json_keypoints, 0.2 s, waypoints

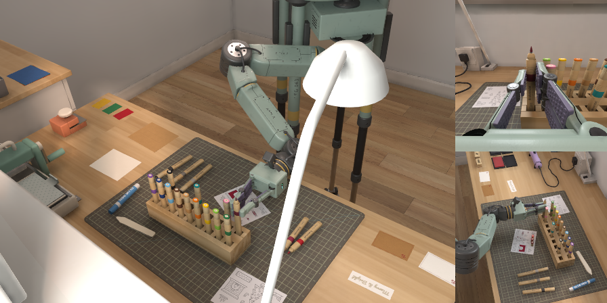R 698 -407 135, 72 -69 -1, -69 -72 0, 15. Camera 1405 -459 871, -78 4 -62, 10 99 -7
{"arm": {"points": [611.7, -324.4, 136.3, 710.5, -394.6, 135.5, 686.5, -419.8, 135.5]}}

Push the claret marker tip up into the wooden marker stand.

{"arm": {"points": [611.9, -324.0, 117.3, 705.6, -399.5, 116.4, 691.7, -414.1, 116.4]}}
